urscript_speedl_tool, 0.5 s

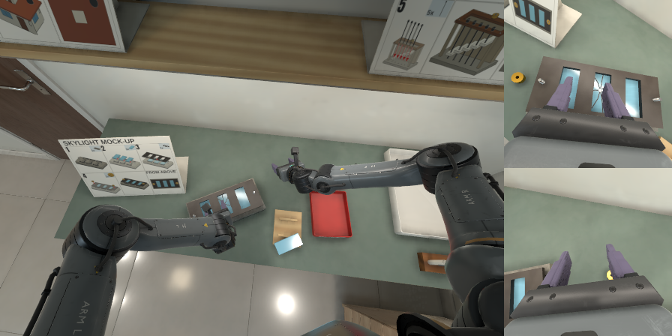R 130 841 379, -23 74 63, 94 1 34, 66. L -148 862 198, -26 71 65, 93 0 37, 56. Base. Camera 975, 0 92 40, 100 0 0

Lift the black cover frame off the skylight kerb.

speedl(in_tool([0.000, 0.000, 0.000, 0.00, 0.00, 0.00]), a=5) # right
rq_move(76) # right
speedl(in_tool([-0.031, 0.001, 0.066, 0.00, 0.00, 0.00]), a=5) # left
rq_move(103) # left
set_base([0.000, 0.000, 0.000])
